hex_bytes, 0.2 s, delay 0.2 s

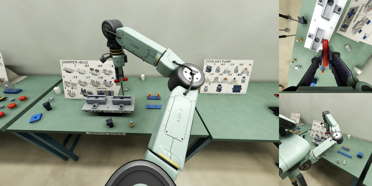R -112 301 479, 0 100 0, -35 0 94, 15. Base. Head 1 41. Camera 537, 0 65 76, 100 0 0

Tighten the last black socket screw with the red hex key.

8028017FC80080A2BEFF8800800800800800
